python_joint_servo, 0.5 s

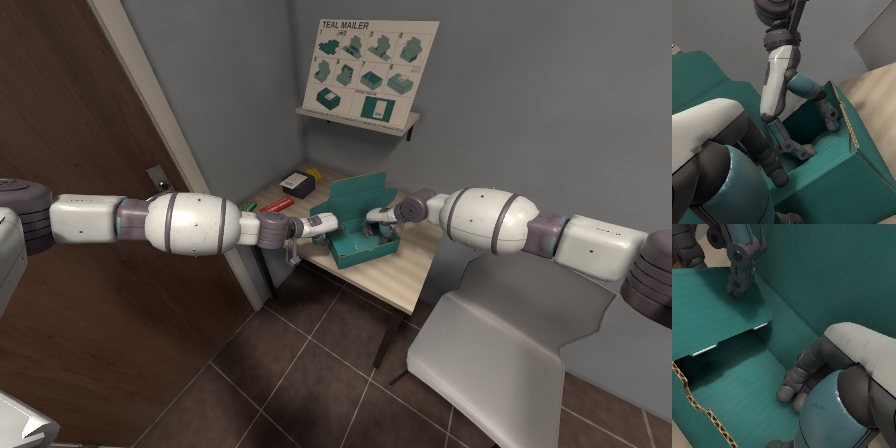R joints 103 26 -102 80 85 -34 -4, 793 58 802, 1 1 -100, 50 87 1, 41, tips 20 29 152, 29 91 154, 6 90 154. L joints 97 64 -103 114 -2 -20 68, 708 195 851, 44 -13 -89, -65 64 -42, 16, tips 21 -32 153, 23 -83 154, 9 -55 87. Torso joints 463. Base. Head 18 44. Camera 198 24 1427, 69 22 -69, 30 -95 0
right.servo_j([1.800, 0.446, -1.787, 1.403, 1.483, -0.587, -0.078])
right.gripper.move(0.041)
right.move_thumb(0.020, 0.029, 0.152)
right.move_index(0.029, 0.091, 0.154)
right.move_middle(0.006, 0.090, 0.154)
left.servo_j([1.694, 1.113, -1.796, 1.987, -0.033, -0.353, 1.189])
left.gripper.move(0.016)
left.move_thumb(0.021, -0.032, 0.153)
left.move_index(0.023, -0.083, 0.154)
left.move_middle(0.009, -0.055, 0.087)
torso.move(0.463)
base.move(0.000, 0.000, 0.000)
head.move(0.306, 0.764)

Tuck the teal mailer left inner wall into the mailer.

right.servo_j([1.779, 0.438, -1.790, 1.379, 1.488, -0.573, -0.101])
right.gripper.move(0.046)
right.move_thumb(0.022, 0.026, 0.153)
right.move_middle(0.005, 0.091, 0.154)
left.servo_j([2.060, 0.925, -2.143, 1.931, 0.602, -0.556, 0.868])
left.gripper.move(0.012)
left.move_thumb(0.021, -0.035, 0.153)
left.move_index(0.023, -0.079, 0.154)
left.move_middle(0.009, -0.055, 0.088)
torso.move(0.460)
